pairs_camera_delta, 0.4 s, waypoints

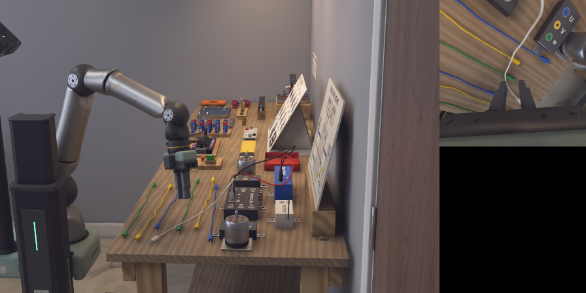R -100 134 1714, 10 99 0, 54 -5 -84, 21. Base. Camera 670, -2 -97 -26

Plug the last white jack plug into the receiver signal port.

position x=-44 y=+19 z=-56 rotation rx=-12.4 ry=-17.8 rz=+16.0 | base forward=+0 left=+0 turn_left=+0.0
